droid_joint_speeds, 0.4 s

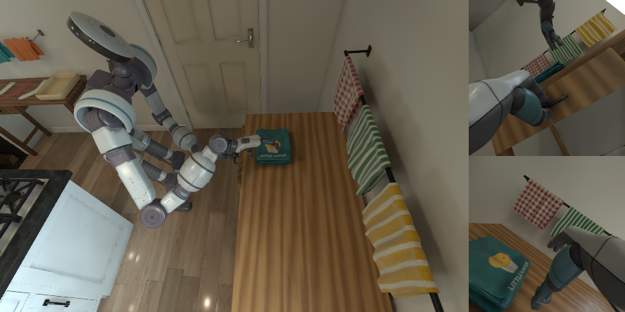R joints 53 40 -30 121 10 -60 40, 773 -181 948, 52 6 -85, 84 12 52, 119, tips 21 -14 152, 30 130 154, 6 130 154. L joints 18 13 -42 105 -92 -44 94, 590 -29 698, 83 0 -56, -56 0 -83, 0, tips 22 -51 152, 29 -66 155, 7 -64 153. Torso joints 435. Base. Camera 783 -878 1886, -14 58 -81, 99 7 -12

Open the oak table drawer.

[0.00, 0.00, 0.00, 0.00, 0.00, 0.00, 0.00, 0.00, 0.000, 0.000, 0.000, 0.000, 0.000, 0.000, 0.000, 0.000, 0.000, -0.02, 0.01, -0.01, 0.02, -0.01, -0.01, 0.01, 1.00, 0.000, 0.000, 0.000, 0.000, 0.000, 0.000, 0.000, 0.000, 0.000, 0.000, 0.000, 0.000, 0.000]
